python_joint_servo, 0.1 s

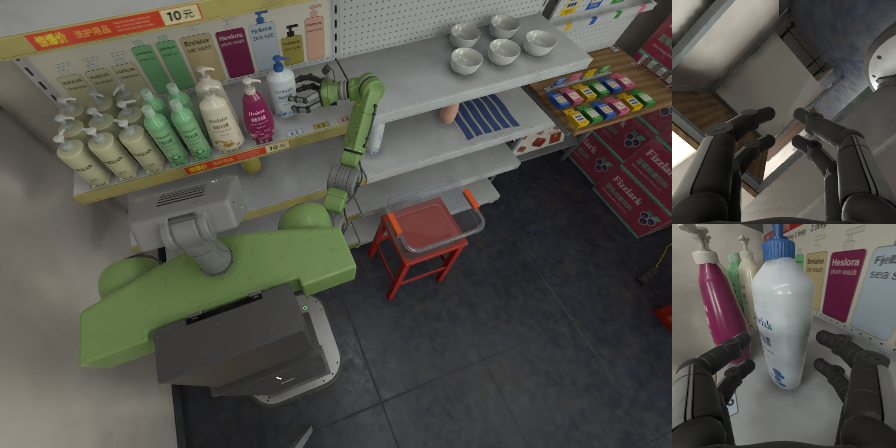R joints 40 45 41 43 140 -135 89, 616 -327 1127, 44 88 -18, 89 -45 -1, 72, tips 18 -44 146, 18 44 146, -18 44 146, -18 -44 146. L joints 1 -20 11 43 109 149 -111, -67 234 452, -97 14 -19, 4 -71 -71, 20, tips 18 18 146, 18 -18 147, -18 -18 147, -18 18 147. Torso joints 515. Base. Camera -270 -143 1863, 44 -16 -88, -35 -94 0
right.servo_j([0.690, 0.792, 0.719, 0.749, 2.448, -2.358, 1.553])
right.gripper.move(0.072)
right.move_thumb(0.018, -0.044, 0.146)
right.move_index(0.018, 0.044, 0.146)
right.move_middle(-0.018, 0.044, 0.146)
right.move_ring(-0.018, -0.044, 0.146)
left.servo_j([0.019, -0.352, 0.200, 0.757, 1.899, 2.606, -1.936])
left.gripper.move(0.020)
left.move_thumb(0.018, 0.018, 0.146)
left.move_index(0.018, -0.018, 0.147)
left.move_middle(-0.018, -0.018, 0.147)
left.move_ring(-0.018, 0.018, 0.147)
torso.move(0.515)
base.move(0.000, 0.000, 0.000)

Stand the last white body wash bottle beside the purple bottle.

right.servo_j([0.758, 0.843, 0.698, 0.686, 2.556, -2.462, 1.596])
right.move_index(0.018, 0.045, 0.146)
right.move_ring(-0.018, -0.045, 0.146)
left.gripper.move(0.019)
left.move_index(0.018, -0.017, 0.146)
left.move_ring(-0.018, 0.018, 0.146)
